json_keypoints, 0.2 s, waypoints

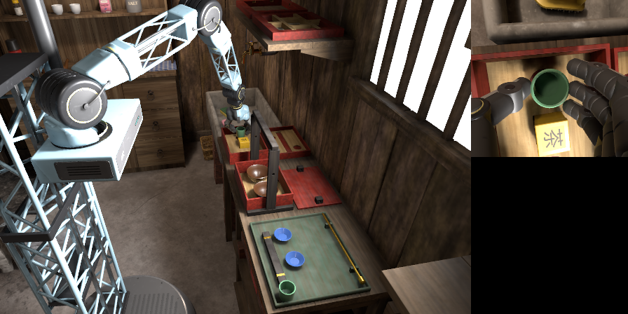R 545 703 83, 13 37 -92, 99 -2 13, 45, tips 0 -34 176, 30 30 178, 0 34 178, -30 30 178. Base. Camera 449 -827 937, 4 83 -56, 100 -5 -1
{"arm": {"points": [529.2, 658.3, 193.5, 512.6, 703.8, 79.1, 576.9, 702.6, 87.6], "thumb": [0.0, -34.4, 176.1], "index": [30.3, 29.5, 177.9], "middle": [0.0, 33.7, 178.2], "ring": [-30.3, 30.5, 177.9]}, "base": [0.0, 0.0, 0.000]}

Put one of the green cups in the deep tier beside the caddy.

{"arm": {"points": [526.7, 657.0, 188.1, 518.5, 703.6, 75.0, 567.9, 702.6, 82.0], "thumb": [0.0, -32.3, 175.8], "index": [30.3, 29.4, 177.9], "middle": [0.0, 29.2, 177.4], "ring": [-30.3, 30.3, 177.9]}}
